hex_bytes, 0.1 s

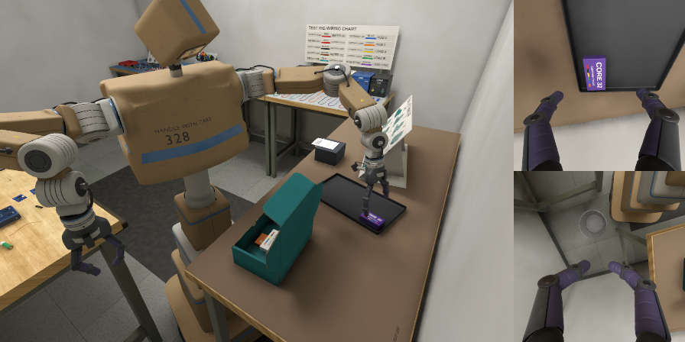R -394 542 426, 0 100 0, 83 0 56, 27, tips 0 -22 146, 0 21 147. L 388 634 727, 16 97 -18, 75 0 66, 114, tips 0 66 146, 0 -65 147. Base. Camera 719, -2 55 83, 100 5 0

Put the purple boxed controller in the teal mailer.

800800800800800800CA48008008008008008008077FF81D800800800477800800800800800800800800800
